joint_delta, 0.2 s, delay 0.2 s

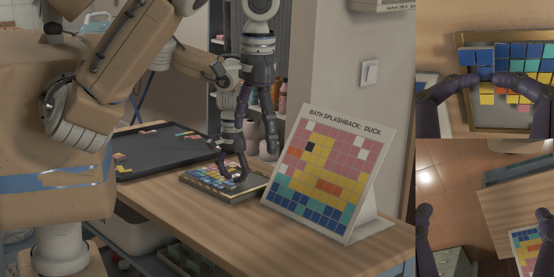R joints 155 29 -126 108 -77 51 67, 336 -271 357, 0 0 -100, 0 100 0, 126, tips 0 -74 146, 0 74 147. L joints 92 14 -115 55 -67 16 66, 504 226 47, 3 -5 -100, -37 93 -6, 13, tips 0 16 130, 0 -13 132. Torso joints 522. Base. Camera -93 -1208 688, 32 89 -32, 94 -34 1

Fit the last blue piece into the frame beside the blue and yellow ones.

R500500500500500500500500i500500500 L491497499496510493498487t500495497i500508496 B500500500
